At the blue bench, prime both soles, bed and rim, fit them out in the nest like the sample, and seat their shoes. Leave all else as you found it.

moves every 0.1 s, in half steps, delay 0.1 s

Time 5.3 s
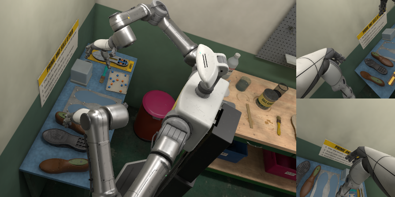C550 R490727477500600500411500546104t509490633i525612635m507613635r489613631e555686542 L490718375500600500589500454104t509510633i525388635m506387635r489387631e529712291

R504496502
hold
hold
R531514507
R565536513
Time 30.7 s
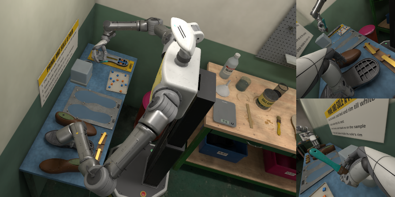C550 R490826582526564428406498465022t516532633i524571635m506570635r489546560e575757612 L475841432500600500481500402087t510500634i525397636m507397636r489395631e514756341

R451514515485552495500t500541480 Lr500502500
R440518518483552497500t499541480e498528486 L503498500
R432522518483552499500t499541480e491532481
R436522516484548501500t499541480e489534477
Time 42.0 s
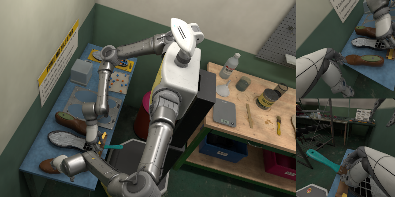C550 R512838424548587494481504402022t516532633i527570635m508571635r489546560e507765534 L474809369513598488572483433086t510500634i525398636m507398636r489397631e545704317

Rt497540481
R504496502t497540481
Rt497540481
Rt497540482
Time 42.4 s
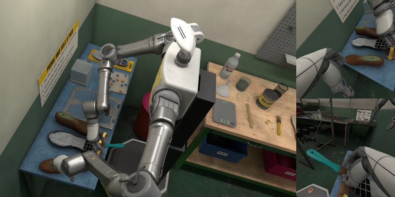C550 R513838424549587494481504402022t516532633i527570635m508571635r489546560e506765534 L474809369513598488572483433086t510500634i525398636m507398636r489397631e545704317

R499498501496512496500t497540482
R496498501492526491500t497540482
R497498503489532488500t497540481
R497498503488534490500t497540481
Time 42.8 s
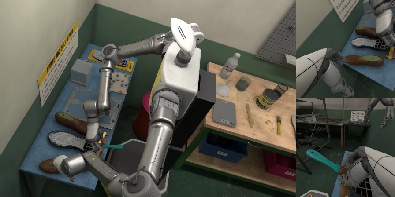C550 R512837424552583480463500407022t516532633i527570635m508571635r489546560e511770540 L474809369513598488572483433086t510500634i525398636m507398636r489397631e545704317

R497500503488536490500t497540481
R499500501488536490500t498540482
R499500501488534490500t498540482
R499500501488534490500t498540482
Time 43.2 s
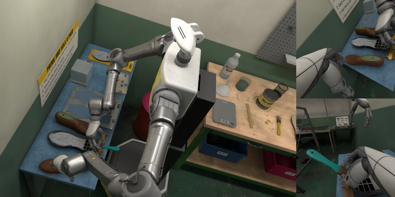C550 R510837423550576459440497420022t516532633i527570635m508571635r489546560e524784547 L474809369513598488572483433086t510500634i525398636m507398636r489397631e545704317

R499500501488534490500t498540482
R500500500489534491500t498540482
R500500500490534490500t498540482
R500500500489536488500t498540482
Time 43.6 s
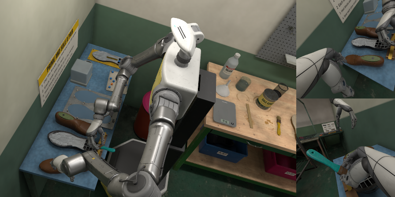C550 R509837422543568441421497439022t516532633i527569635m508571635r489546560e543797548 L474809369513598488572483433086t510500634i525398636m507398636r489397631e545705317

R500500500488536490500t498540482
R501500499488534490500t498540482
R501500499488534490500t498540482
R501500499489536491500t498540482
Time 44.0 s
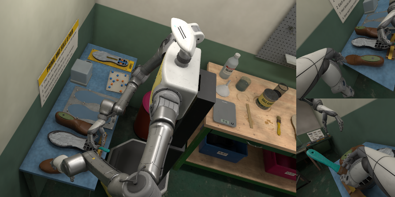C550 R508837421531559425408500461022t516532633i527569635m508571635r489546560e565808542 L474809369513598488572483433086t510500634i525398636m507398636r489397631e545705317

R501502499489536491500t498540482
R500502497489534491500t498540482
R500508497493524493500t498540482
R502518496496514496500t499540482
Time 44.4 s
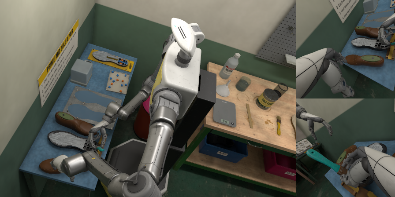C550 R507838421518553417402504481022t516532633i527569635m508571635r489546560e585813530 L474809369513598488572483433086t510500634i525398636m507398636r489397631e545705317

R493514487500506500500t499540482
R482506475504502502500t499540482
R473502474507500502500t499540482i495477491
R468500478507500502500t499540482
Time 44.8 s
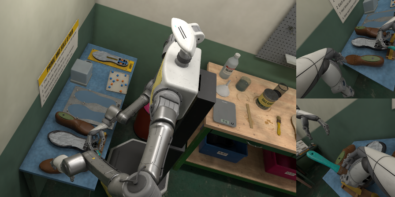C550 R503840416516555418402504483022t516532633i526570635m508570635r489546560e584813523 L474809369513598488572483433086t510500634i525398636m507398636r489397631e545705317

R458502487507500502500t499540482e454496480
R446502495508500503500t499540481e442492485
R435500506511500503500t499540481e434488491
R424500516514500503500t499541481e421484503
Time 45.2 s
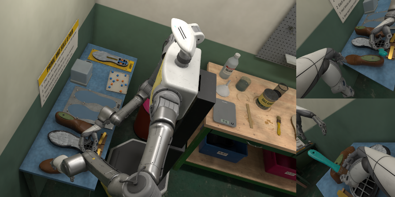C550 R490841416516561423402504483022t516532633i525570635m508570635r489546560e573811520 L474809369513598488572483433086t510500634i525398636m507398636r489397631e545705317

R421502522514500503500t499541481e409478514
R421504522514500503500t499541481e412474511
R420504512514502503500t499541481e417468496
R419502496514502503500t499541481e410460486
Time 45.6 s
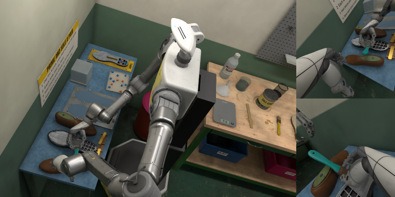C550 R474843419515569429401504484022t516532633i525570635m508570635r489546560e554805522 L474809369513598488572483433086t510500634i525398636m507398636r489397631e545705317

R420502487515500505500t499541481e400450481
R420504485515500505500t499541481e399440480
R419504496514500503500t499541481e403434481
R419504510514500503500t499541481e410430483
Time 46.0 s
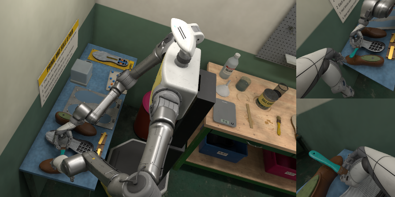C550 R454844417513577438401504484022t515532633i524570635m508569634r489546560e532793519 L474809369513598488572483433086t510500634i525398636m507398636r489397631e545705317

R430504525515500505500t499541481e422434493
R444504536514500503500t499541481e436440505
R462502541511500503500t499541481e453454514
R480500540508500503500t498541481e473472518
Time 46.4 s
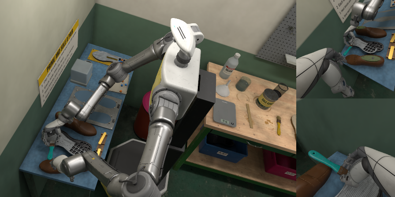C550 R442846423512583445401504484022t516532633i525570635m508570634r489546560e518781520 L474809369513598488572483433086t510500634i525398636m507398636r489397631e545704317

R496500539508500503500t498541481e488488522
R504500537507500502500t498541481
R513500537507500502500t498541481
R523498533507500502500t498541481
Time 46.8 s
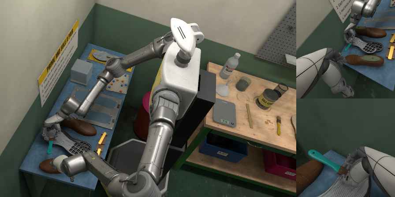C550 R443846433510587451401503485022t516532633i525570635m508570635r489546560e517780527 L474809369513598488572483433086t510500634i525398636m507398636r489397631e545704317

R522482526506500500500t498541481
R518464516t498541481
R510466507t498541481
Rt498541481i498477491
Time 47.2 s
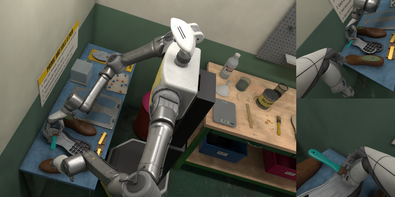C550 R446841436510587452401503485022t516532633i525570635m508570635r489546560e517779534 L474809369513598488572483433086t510500634i525398636m507398636r489397631e545704317

Rt498541481
Rt498541481
R501498504t498541481i496478491
R484500524499492501500t498541481
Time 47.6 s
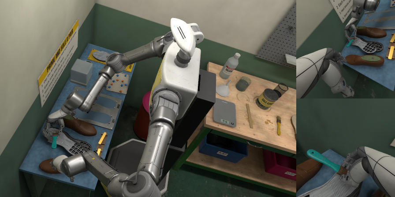C550 R445841436510587453401503485022t516532633i527569635m508570635r489546560e517779535 L474809369513598488572483433086t510500634i525398636m507398636r489397631e545704317

R462504547497482506500t498541481e468460522
R465514547497482506500t498541481e473464518
R488526528497488503500t498541481e489486502
R528520509499486501500t498541481e500498511
